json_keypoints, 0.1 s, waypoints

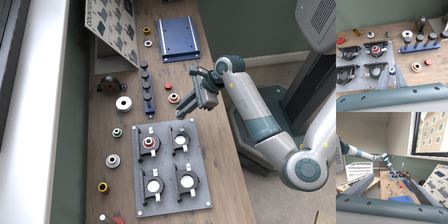R 458 -300 253, 26 96 -7, 96 -27 -10, 128. L 636 192 97, 57 -2 -82, -4 -100 0, 20. Camera 727 674 937, -5 -50 -86, -99 17 -4
{"right": {"points": [427.1, -415.9, 261.6, 387.2, -280.7, 260.8, 529.1, -319.9, 245.6]}, "left": {"points": [567.8, 194.5, 195.5, 635.2, 172.2, 96.7, 636.6, 212.2, 96.8]}}

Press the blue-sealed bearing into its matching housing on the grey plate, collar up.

{"right": {"points": [427.1, -415.8, 261.6, 387.2, -280.6, 260.7, 529.1, -319.8, 245.7]}, "left": {"points": [571.1, 214.3, 195.5, 638.8, 201.8, 96.8, 639.5, 222.0, 96.8]}}
